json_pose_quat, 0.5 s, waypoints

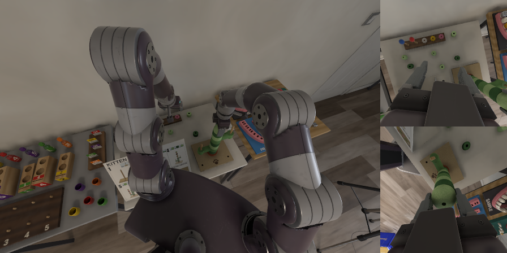R 426 57 327, 0 0 -100, 91 42 0, 57. L 413 318 382, 40 15 -90, 35 -94 0, 78. Base. Head 25 57. Camera 6 32 951, 50 23 -84, 42 -91 0
{"right": {"position": [0.426, 0.057, 0.327], "rotation": [0.000, -0.539, -0.842, 0.001], "gripper": 0.057}, "left": {"position": [0.413, 0.318, 0.382], "rotation": [0.039, -0.960, -0.174, -0.217], "gripper": 0.078}, "base": [0.000, 0.000, 0.000], "head": [0.430, 0.990]}

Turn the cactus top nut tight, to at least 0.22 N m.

{"right": {"position": [0.427, 0.057, 0.326], "rotation": [0.000, -0.866, -0.500, -0.005], "gripper": 0.052}, "left": {"rotation": [0.040, -0.960, -0.174, -0.217]}, "base": [0.000, 0.000, -0.001]}
